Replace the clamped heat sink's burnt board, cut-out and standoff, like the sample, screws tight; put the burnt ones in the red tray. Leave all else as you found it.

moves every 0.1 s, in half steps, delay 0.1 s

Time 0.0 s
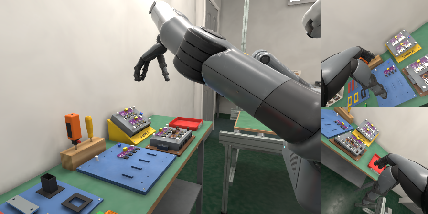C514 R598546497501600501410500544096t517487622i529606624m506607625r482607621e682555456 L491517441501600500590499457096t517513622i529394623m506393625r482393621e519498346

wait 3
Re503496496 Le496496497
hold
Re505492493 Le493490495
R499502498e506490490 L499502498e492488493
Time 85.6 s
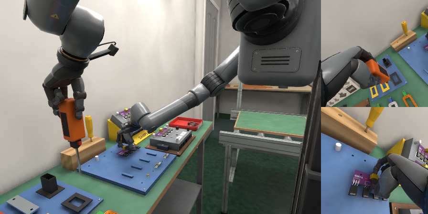C514 R456599456500600500431500572001t517533607i525557609m506544570r487540562e558527459 L440532368503600500589497455035t514479623i526429625m506427624r486457557e512450293

R531432506t502510496m500500497r500500497
R548432509
R568452513i499490494m500500497r500501498e558520553
R587476519e571522553
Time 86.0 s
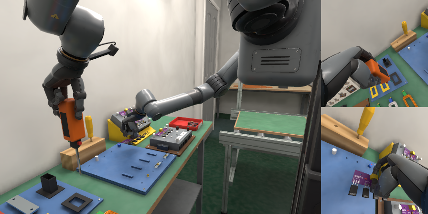C514 R464585457500600500431500572001t517533607i525557609m506544567r487540559e565530468 L440532368503600500589497455035t514479623i526429625m506427624r486457557e512450293

R597494530e584524551
R599500538501500497500m500501498r500501499e591518547
R600502547e594510545
R597502555e596500544
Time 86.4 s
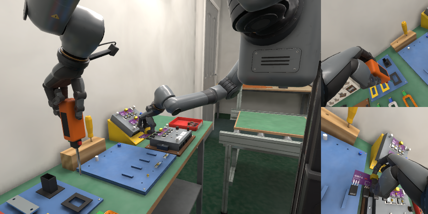C514 R484584464500600501431499572001t517533607i525557609m506545564r487542557e583534479 L440532368503600500589497455035t514479623i526429625m506427624r486457557e512450293

R595502558e596492544
R591502560e594484541
R586502559502502499500e589480534
R577504552e581476529
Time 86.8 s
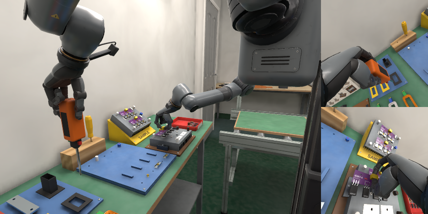C514 R504584476500600501431499572002t517533607i525557609m506545563r487542557e604533488 L440532368503600500589497455035t514479623i526429625m506427624r486457557e512450293

R560514541
R542526528
R522528516
R507524505
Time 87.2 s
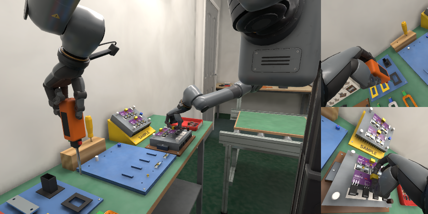C514 R516587484500600502431499573002t517533607i525557609m506545563r487542557e618529492 L440531368503600500589497455035t514479623i526429625m506427624r486457557e512450293

Lt510449475i498528490
hold
R500500500
hold
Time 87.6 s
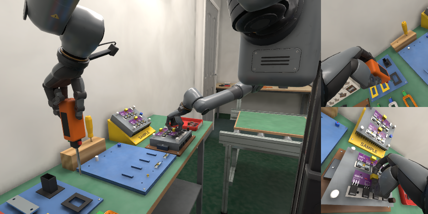C514 R516590484501600502431499573002t517533607i525557609m506545563r487542557e619529492 L440532368503600500589497455035t515480624i526429625m506427624r486457557e512450293

hold
R500500500501496502500
R500502500503494505500
R500508500503494505500
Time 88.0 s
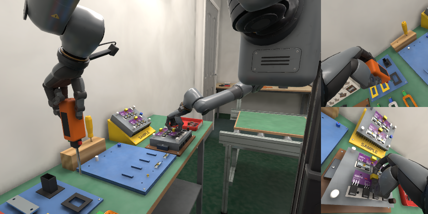C514 R516590484500600503430498571002t517533607i525557609m506545563r487542557e619529492 L440532368503600500589497455035t515480624i526429625m506427624r486457557e512450292

R502512499503494505500
R503512501
R501512502
R500508500
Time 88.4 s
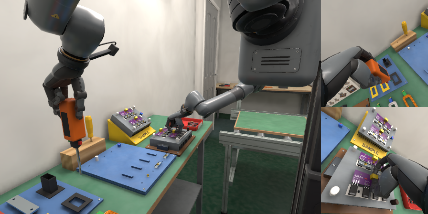C514 R516592485497600504428494569002t517533607i525557609m506545563r487542557e621529492 L440532368503600500589497455035t515480624i526429625m506427624r486457557e512450293

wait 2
Rt501505498i499495497
Rt500499500i500499500
Ri500501500
R500498500t500498500i500502500
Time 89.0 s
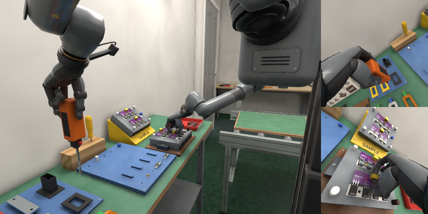C514 R516593485497600504428494569002t517532607i525557609m506545563r487542557e621529491 L440532368503600500589497455035t515480624i526429625m506427624r486457557e512450293

R500490500t500498500i500503500
R500480500t500497500i500503500
R498472492500494500500t500496500i500505500m500499504r500499504 Lt507449475
R494470480500488500500t500499500m500498507r500498506e494488514
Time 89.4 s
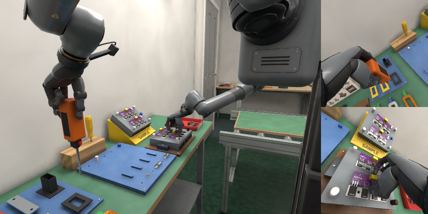C514 R516591484497600504428495569006t517530607i525560610m506545563r487542557e621529492 L440532368503600500589497455035t515480624i526429625m506427624r486457557e512450293

R485480458500482500500m500498507r500498506
R475492436499478498500t501501500m500500506r500499505
R466498414499474498500i500500499m500501505r500500504
R462498403500470500500e450518483
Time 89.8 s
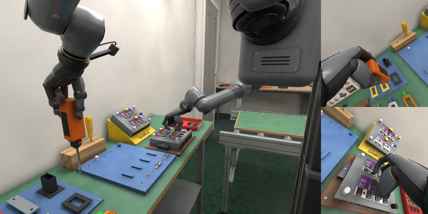C514 R512587476497600504420495560008t517529607i525564610m506543571r487540564e617529493 L440531368503600500589497455035t514479623i526429625m506427624r486457557e512450293

R461498396499468498500e443518483
R461498396499468498500e441518479
R461498396499468498500e439516476
R461498396499468498500e438512472
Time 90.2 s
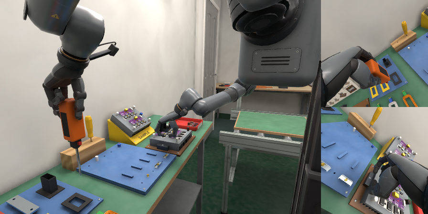C514 R503587454498600503408497540009t517529607i525563609m506544575r487540566e606533488 L440532368503600500589497455035t514479623i526429625m506427624r486457557e512450293

R461498396497468499500e437510470
R461498396497468499500e435508467
R461498396500468500500e434504465
R461500396500468500500e432500461
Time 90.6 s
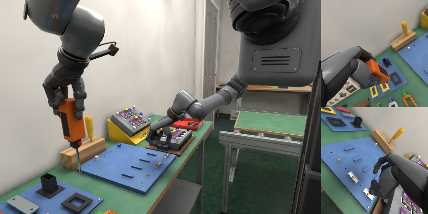C514 R494587432499600502401498517009t517529607i525563609m506544575r487540566e591535482 L440532368503600500589497455035t514479623i526429625m506427624r486457557e512450293

R464510403497468499500e436496461
R468520415497468499500
R476536438497472499500
R486546460497476499500
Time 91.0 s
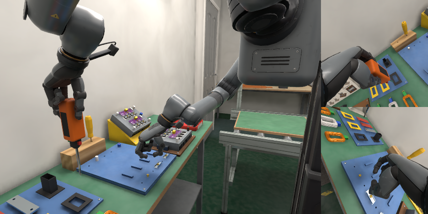C514 R486589411499600501400500493009t517529607i525563609m506544575r487540566e577535473 L440532368503600500589497455035t514479623i526429625m506427624r486457557e512450292

R494540480498484501500
R497526495498490501500
R500514500
hold
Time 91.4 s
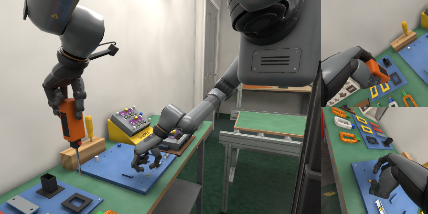C514 R483597405500600500402500480009t518529607i525563609m506544575r487540566e574534470 L440532368503600500589497455035t514479623i526429625m506427624r486457557e512450293

hold
hold
R501508502
R502518504
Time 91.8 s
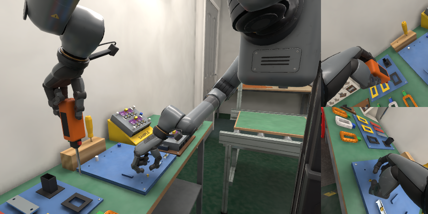C514 R483598405500600500402500479009t518529607i525563609m506544575r487540566e574534470 L440532368503600500589497455035t514479623i526429625m506427624r486457557e512450293

R502522504
R501518502 Lt510449475
R502510499
R502504499
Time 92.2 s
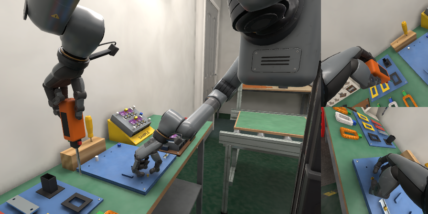C514 R484602406500600500402500479009t518529607i525563609m506544575r487540566e574535469 L440532368503600500589497455035t515479623i526429625m506427624r486457557e512450293

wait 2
Rt500502500i500498500
Rt500504500i500496500
Ri500496500
Rt500503500i500495500
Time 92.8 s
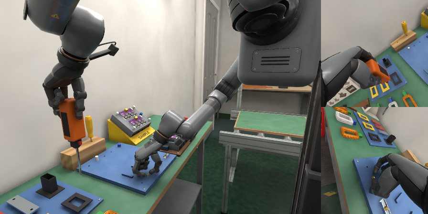C514 R484603406500600500402500479005t518531607i525561609m506544575r487540566e574535468 L440532368503600500589497455035t515480623i526429625m506427624r486457557e512450293

Rt500502500i500495500
Rt500502500i500495500
Rt500503500i500495500
Rt500503500i500495500
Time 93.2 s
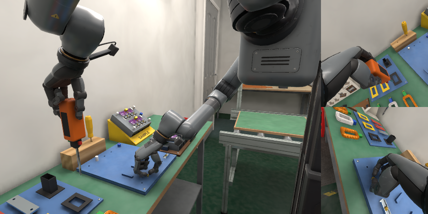C514 R484603406500600500402500479000t518534607i525555609m506544575r487540566e574535468 L440532368503600500589497455035t515480623i526429625m506427624r486457557e512450293

Rt500501500i500499500
Rt500502499i500498499m500500499
Ri500498498m500500497r500500498
R500492500t501503499i500497498r500500497
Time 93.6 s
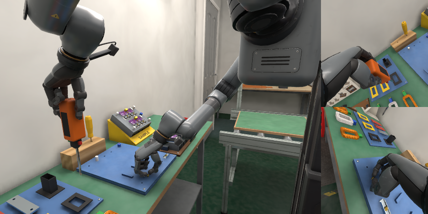C514 R484603406500600500402500479000t517535608i524553609m506544574r487540566e574535468 L440532368503600500589497455035t515480623i526429625m506427624r486457557e512450293

R501482502m500500497r500500497
R502468504502500499500m500500497r500500497
R504456507502498499500e493486524
R509442520503492501500
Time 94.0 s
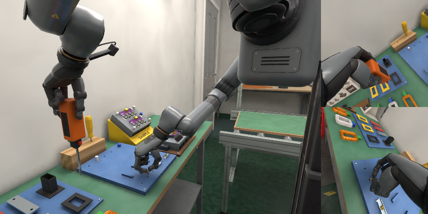C514 R484598406500600500402500479000t517534608i524553609m506544570r487540562e574535470 L440532368503600500589497455035t515480623i526429625m506427624r486457557e512450293

R518436538503490501500
R529448564504488498500
R541468585504488498500m500500499r500501499
R544484599502488499500
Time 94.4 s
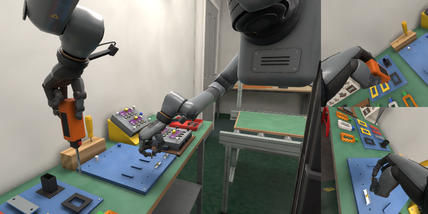C514 R488586416500600503404501472000t517534608i524553609m506544569r487540562e576530481 L440532368503600500589497455035t515480623i526429625m506427624r486457557e512450292

R546496603502488499500e556454579
R547500602504488498500
R547500602504488498500 Lt507449475
R546502603504490498500
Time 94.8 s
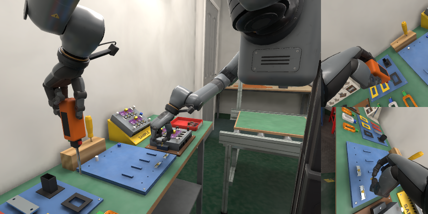C514 R499585438500600505407502463000t517534608i524553609m506544568r487541561e589521498 L440532368503600500589497455035t515480623i526429625m506427624r486457557e512450293

R546502603502490499500
R547500602502490499500
R546500603504490498500
R544500599504490498500
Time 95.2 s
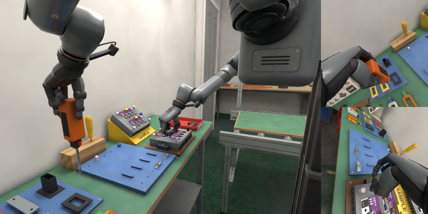C514 R509585460500600507410503456000t517534608i524553609m506544568r487541561e602508509 L440532368503600500589497455035t514479623i526429625m506427624r486457557e512450293

R540500592502490499500
R533504575502490499500
R527508558502492499500
R515516533
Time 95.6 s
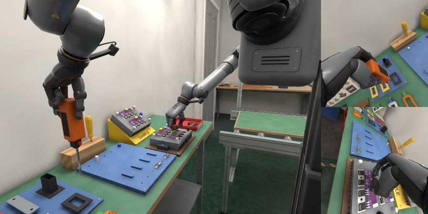C514 R517585478500600508414504449000t517534608i524553609m506544568r487541561e610494515 L440532368503600500589497455035t514479623i526429625m506427624r486457557e512450293

R508518514502498499500
R502512504
hold
hold
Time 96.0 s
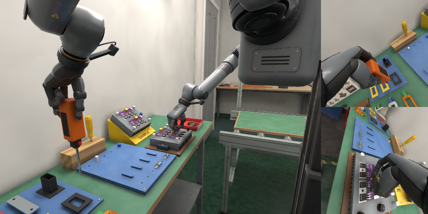C514 R518588481500600509415505448000t517534608i524553609m506544568r487541561e610493515 L440532368503600500589497455035t514479623i526429625m506427624r486457557e512450293

R502500499
hold
R499504498505498497500 Lt510449475
R497508499510498497500
R497508499
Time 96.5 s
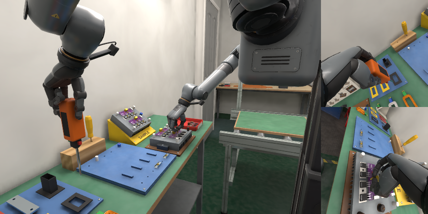C514 R518588481501599512415507447000t517534608i524553609m506544568r487541561e610493515 L440531368503600500589497455035t514479623i526429625m506427624r486457557e512450293

R498506501502500499500
hold
hold
R502500499
hold
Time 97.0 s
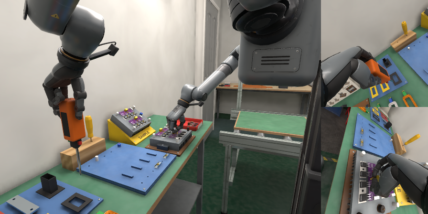C514 R518590481502599514415509447000t517534608i524553609m506544568r487541561e609495515 L440532368503600500589497455035t515479623i526429625m506427624r486457557e512450293

hold
R500502500
R500504500
R500506500
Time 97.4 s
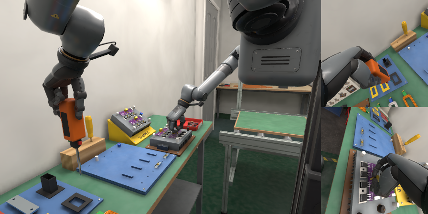C514 R518590481502599513415509447000t517534608i524553609m506544568r487541561e609495515 L440532368503600500589497455035t515479623i526429625m506427624r486457557e512450293

R500504500
hold
hold
R503498501
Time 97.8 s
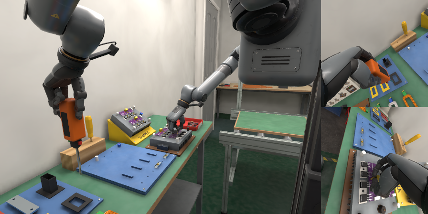C514 R517590481502599513415509447000t517534608i524553609m506544568r487541561e608495515 L440531368503600500589497455035t515479623i526429625m506427624r486457557e512450293

R504496500
R503496501
hold
R500498500
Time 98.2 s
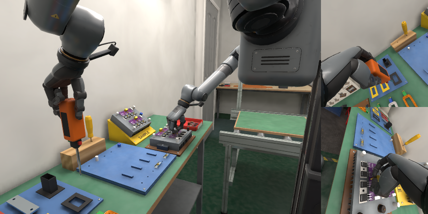C514 R518590481502599513415509447000t517534608i524553609m506544568r487541561e609495515 L440532368503600500589497455035t515479623i526429625m506427624r486457557e512450293

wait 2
R500502500
R500504500
R500504500
R500504500
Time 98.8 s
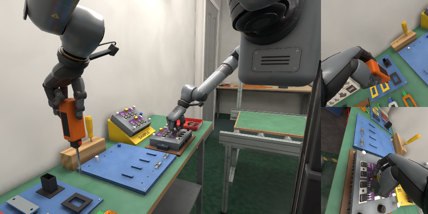C514 R518590481502599513415509447000t517534608i524553609m506544568r487541561e609495515 L440532368503600500589497455035t515479623i526429625m506427624r486457557e512450293

R500502500
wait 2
R501500502
hold
R501502502
R501504502
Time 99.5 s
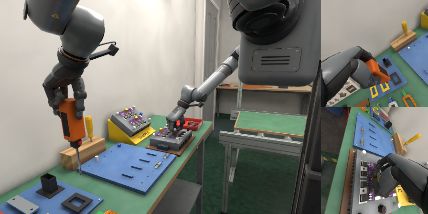C514 R518591481502599513415509447000t517534608i524553609m506544568r487541561e608496514 L440532368503600500589497455035t515479623i526429625m506427624r486457557e512450293

hold
hold
hold
Rt500502499i500499500
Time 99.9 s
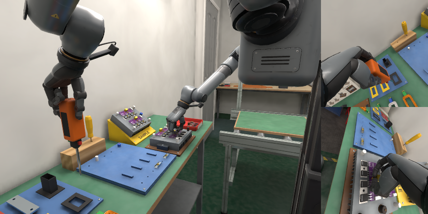C514 R518591482502599513415509447000t517534608i525553609m506544568r487541561e608496514 L440532368503600500589497455035t515479623i526429625m506427624r486457557e512450293

R500498500t499500500i500499500
Rt500499500i500501500
Rt500498500i500502500
Rt500497500i500504500
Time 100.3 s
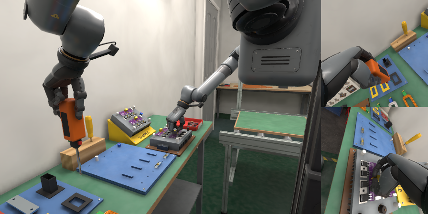C514 R517591482502599513415509447000t517534608i524553609m506544568r487541561e608496514 L440532368503600500589497455035t515479623i526429625m506427624r486457557e512450293

R502498499t500492500i501510500m500500503r500499503
R502490499i501510500m500500505r500499504e497488504
R502482499t500496500m500500505r500500504
R500480496500504500500r500500503
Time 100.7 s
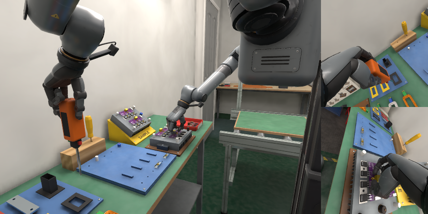C514 R518590481502599513415509447009t517528608i525563609m506544571r487540563e608495515 L440532368503600500589497455035t515479623i526429625m506427624r486457557e512450293

R496482488500510500500m500500502
R490488473498518501500
R483494455496526502500
R477498440497532504500
